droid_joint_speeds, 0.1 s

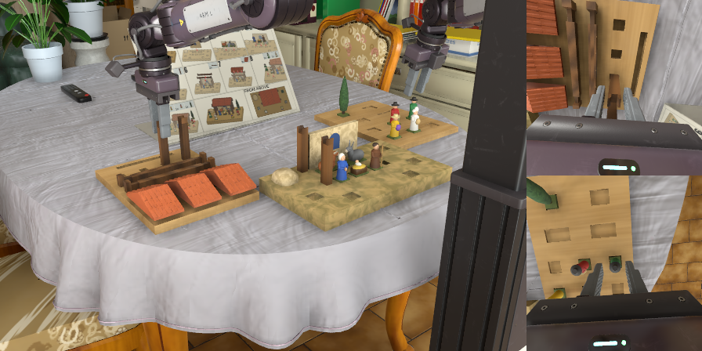R joints -9 -4 34 90 -25 -66 -10, 396 -387 864, 26 0 -97, -2 -100 0, 35. L joints 17 -2 6 63 17 -79 67, 523 267 869, 0 0 -100, 100 -1 0, 28. Torso joints 945. Base. Camera -487 718 1252, 74 -52 -42, -58 -81 -2

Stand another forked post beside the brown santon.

[0.00, 0.00, 0.00, 0.00, 0.00, 0.00, 0.00, 0.68, 0.03, -0.01, 0.03, -0.13, -0.02, 0.11, 0.00, 0.74, 0.000, 0.000, 0.000, 0.00]
